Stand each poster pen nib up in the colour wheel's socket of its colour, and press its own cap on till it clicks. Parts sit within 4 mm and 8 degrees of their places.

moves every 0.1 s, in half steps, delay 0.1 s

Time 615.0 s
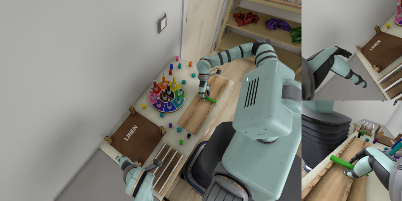C561 R562727373539587472442500419012t513521604i513555606m506536562e625668410 L464669267500600499581500442081t513510603i518411604m503410605e492644182

Rt500504500i501494500
Rt500504500
R500498500t500504500i500499499
Rt500501500i500495499
R502496499t500506498i501490497m500500499
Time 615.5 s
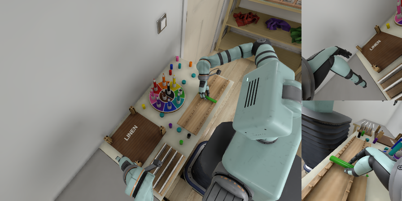C561 R561727373539587472442500419006t513525605i513552606m506536563e625668410 L464669267500600500581500442081t513510603i518411604m503410605e492644182

R502490499t500511496i502486495m500500497
R502482499501498502500t501513496i503485495
R502472499501498506500m500500497
R500456500506496515500m500500497
R499440498509494525500
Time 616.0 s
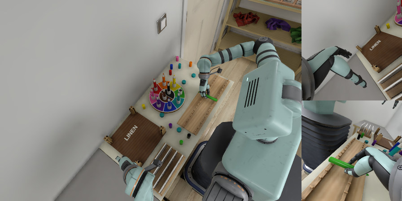C561 R561723373536589473443499418005t513525604i514549606m506537559e626666410 L464669267500600499581500442081t513510603i518411604m503410605e492644182

R496430500512492530500t502514496i501487495m500500497
R490426503513490532500
R486426503512490535500
R483428502512490535500m500500498
R480430504512490535500
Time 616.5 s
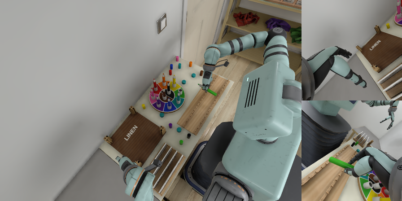C561 R557704375509599487451493413005t513525604i514549606m506537556e633653409 L464669267500600499581500442081t513510603i518411604m503410605e492644182

R474432507512490535500
R471434509512492535500m500501498
R468438508512492535500
R462442509513490534500
R457448512514490535500
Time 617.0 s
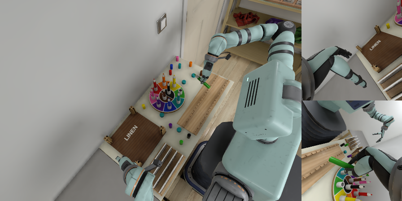C561 R548686377477597498462489408005t513525604i514549606m506538553e636643408 L464669267500600499581500442081t513510603i518411604m503410605e492644182

R449460516513490536500
R443472517512490535500
R441490516512492535500
R445510516513492536500
R455532513514490535500
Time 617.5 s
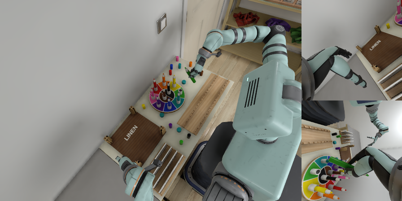C561 R531679382446584506475490404005t513525604i514549606m506538553e631650410 L464669267500600499581500442081t513510603i518411604m503410605e492644182

R467550511514490535500
R479564507513492536500
R488572504513492534500
R496568502513492534500
R502560499512492530500
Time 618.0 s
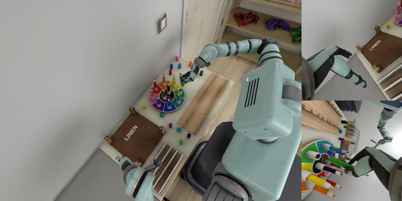C561 R523696385419558509487497401005t513525604i514549606m506538553e632670407 L464669267500600500581500442081t513510603i518411604m503410605e492644182

R504546498509494520500
R502530499507498512500
R502512499503500505500
Rt503514496i502488496
hold
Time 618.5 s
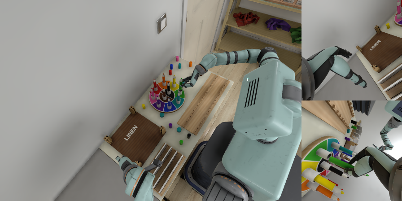C561 R523704384413548509490500401005t513525604i514549606m506538553e634678404 L464669267500600500581500442081t513510603i518411604m503410605e492644182

hold
R502498499
hold
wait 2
R501498497
R501500497
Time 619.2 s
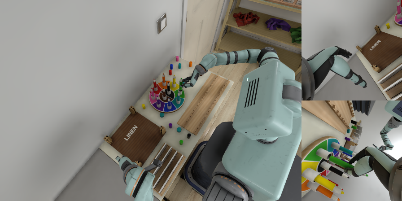C561 R523704384413548509490500401005t514526604i514550606m506538553e634678404 L464669267500600499581500442081t513510603i518411604m503410605e492644182

R501504497
R501506497
R501508497
R504508498499500498500
R504508498
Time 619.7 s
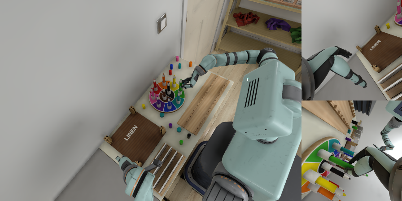C561 R522706384413549509490500401005t514526604i514550606m506538553e634680403 L464669267500600499581500442081t513510603i518411604m503410605e492644182

R502508499
R500508500
R502508499
R502508499
R502508499
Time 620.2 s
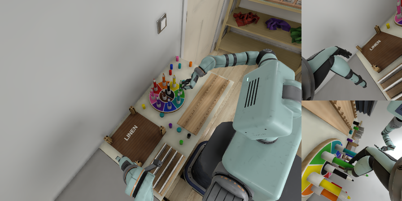C561 R522709384413549509490500401005t514526604i514550606m506538553e634681403 L464669267500600500581500442081t513510603i518411604m503410605e492644182

R502508499
R502508499
R502508499
R502508499
R502508499
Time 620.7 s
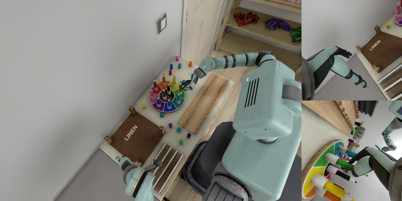C561 R522712384413549509490500401005t514526604i514550606m506538553e634683402 L464669267500600500581500442081t513510603i518411604m503410605e492644182

R502508499
R502506499
hold
hold
hold
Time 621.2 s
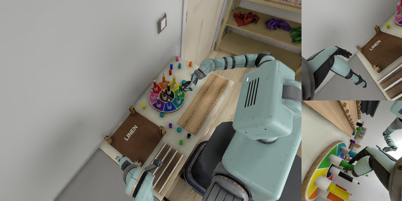C561 R522714384413549509490500401005t514526604i514550606m506538553e633684402 L464669267500600500581500442081t513510603i518411604m503410605e492644182

Rt501507498i500493498
R502496499t500499500i500499500
Ri500501500
R504494500t500499500i500501500
R517490498t500498500i500502500
R533484494t500497500i500503500
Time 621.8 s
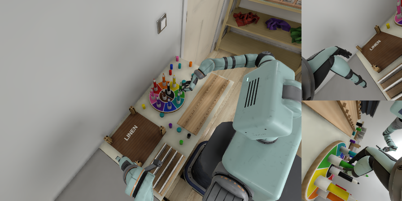C561 R523714384413549509490500401008t514524605i514552606m506538553e634684402 L464669267500600499581500442081t513510603i518411604m503410605e492644182

R549468490t500492500i500510499m500499504
R558450485t499491500i499511499m500499506e553464490
R555434480t499495500m500499506
R548424479m499500505
R537422480i500501500m499500504
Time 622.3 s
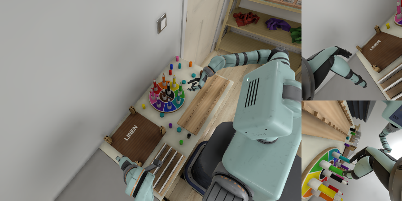C561 R535704381413549509490500401021t513515605i513562605m506536558e646674400 L464669267500600500581500442081t513510603i518411604m503410605e492644182

R531426481
R523442483
R514460488
R508478494
hold
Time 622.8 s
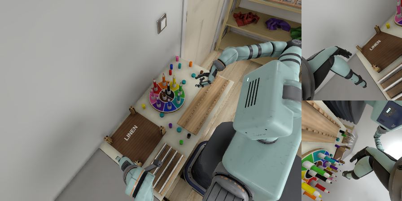C561 R543687376414550509490500401022t513515605i513563605m505536562e654662398 L464669267500600500581500442081t513510603i518411604m503410605e492644182

hold
hold
R502496499
R501494497499500503500
R496492497496498505500
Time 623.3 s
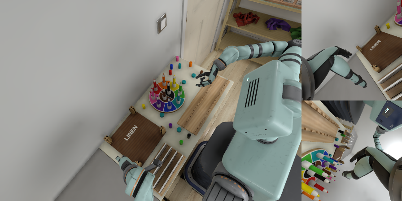C561 R543686376413549509490500401022t513515605i513563605m505536562e654662398 L464669267500600499581500442081t513510603i518411604m503410605e492644182

R490486494491498505500e493498508
R485478492488500507500e486486512
R480472493484502509500e484488513
R474468494481504510500e481488515
R470466498479506511500e477486517
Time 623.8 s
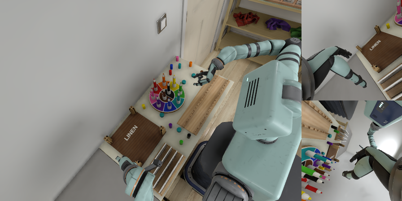C561 R538681375410544503490488401022t513515605i513563605m505536562e652661400 L464669267500600499581500442081t513510603i518411604m503410605e492644182

R465462507476510511500e475482518
R462464518475516509500e473480517
R461466528476522506500e475474516
R460472540476528502500e476472515
R462480552478534496500e475468513
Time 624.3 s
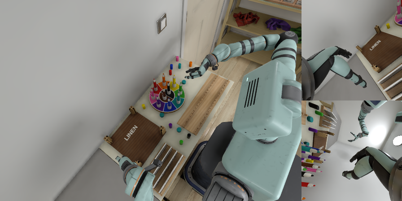C561 R527672380408539508477465409022t513515605i513563605m505536562e645655404 L464669267500600499581500442081t513510603i518411604m503410605e492644182

R466490564479540491500e476466511
R473502573480542484500e478464510
R486512580482544475500
R500522584484546470500e488460502
R513526584485546467500e490458498
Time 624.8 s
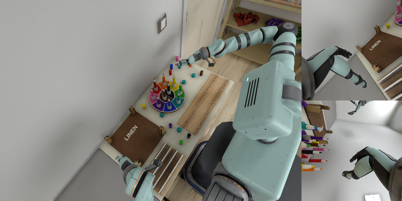C561 R520674403427559535436457436022t513515605i513563605m505536562e638642407 L464669267500600499581500442081t513510603i518411604m503410605e492644182

R530532577484542461500e495460496
R546530568482540458500
R556530554480534459500
R562526539478528459500
R564520527475524461500
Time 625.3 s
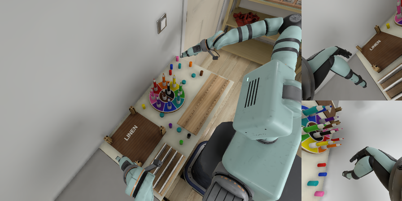C561 R534685421469586540407481469022t513515605i513563605m505536562e639632404 L464669267500600500581500442081t513510603i518411604m503410605e492644182

R563512512471518468500
R559506500470514473500
R554500491470510478500
R547494486473506483500
R539490484473502487500e511494492
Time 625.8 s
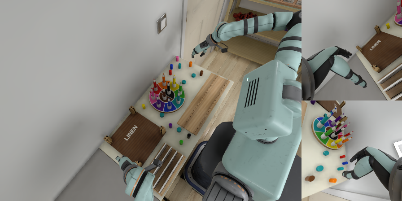C561 R550687421495598518401498483022t513515605i513563605m505536562e643625400 L464669267500600499581500442081t513510603i518411604m503410605e492644182

R530488484476502493500
R523486483479500495500
R517488486485500497500
R511492492490500498500
R506494494
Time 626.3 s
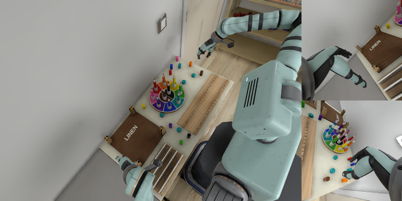C561 R556685417500600501401500484022t513515605i513563605m505536562e645624398 L464669267500600500581500442081t513510603i518411604m503410605e492644182

hold
hold
R485500510t500498500i500501500
R468504521t500497500i500503500
R451520535504500500500
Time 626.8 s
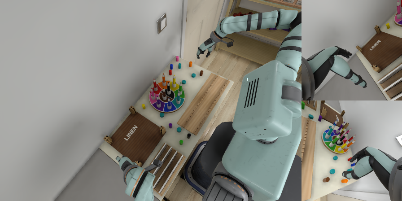C561 R554685418500600500401500484023t513515605i513564605m505536562e644625399 L464669267500600500581500442081t513510603i518411604m503410605e492644182

R438538545508500502500e440540544
R434550547508500502500
R436556546511500503500
R441564543513502502500
R444566539513502502500
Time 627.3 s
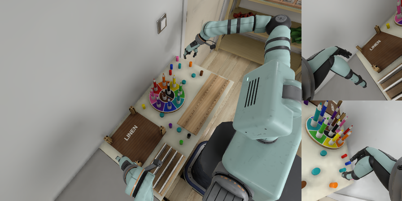C561 R535700432499600507401500484026t513513605i513566605m505536562e625639411 L464669267500600499581500442081t513510603i518411604m503410605e492644182

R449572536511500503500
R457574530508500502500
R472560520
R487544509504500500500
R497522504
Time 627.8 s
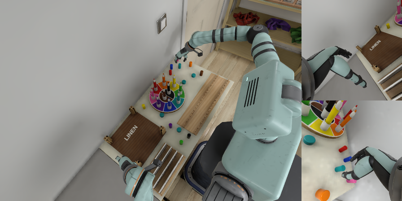C561 R524718439498599513401500483026t513513605i513566605m505536562e613651414 L464669267500600499581500442081t513510603i518411604m503410605e492644182

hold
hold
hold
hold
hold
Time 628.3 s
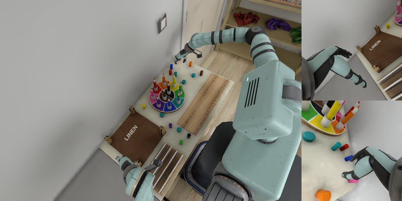C561 R524719439498599514401500484026t513513605i513566605m505536562e613652414 L464669267500600499581500442081t513510603i518411604m503410605e492644182

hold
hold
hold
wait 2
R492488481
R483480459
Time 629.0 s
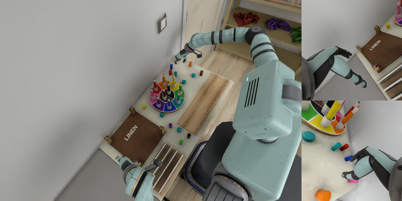C561 R524718437498599513401500484026t513513605i513566605m505536562e612651414 L464669267500600499581500442081t513510603i518411604m503410605e492644182

R471482438501500502500e485480501
R467490425
R473504437
R483514459
R492512481
